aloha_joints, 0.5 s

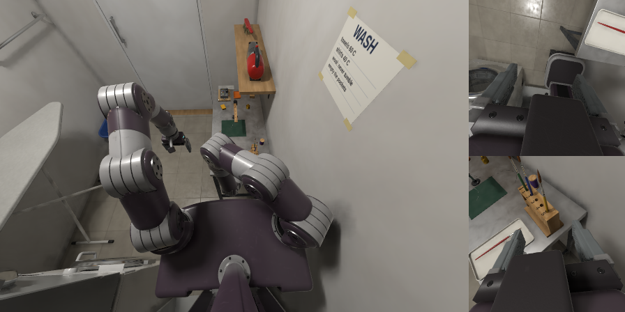R joints -49 62 30 104 73 -60 19, 387 -95 158, 69 -46 -55, -56 -83 -1, 80. L joints 11 36 24 91 0 29 -11, 463 272 250, 0 0 -100, 0 -100 0, 94. Torso joints 854. Camera 9 0 953, 50 -2 -87, -4 -100 0
[0.200, 0.635, 0.413, 1.589, -0.001, 0.506, -0.199, 1.00, -0.851, 1.083, 0.515, 1.809, 1.277, -1.040, 0.323, 0.85, 0.854]

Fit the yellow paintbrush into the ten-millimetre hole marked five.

[0.200, 0.634, 0.413, 1.590, -0.001, 0.505, -0.199, 1.00, -0.876, 1.034, 0.510, 1.852, 1.304, -0.991, 0.314, 0.85, 0.854]
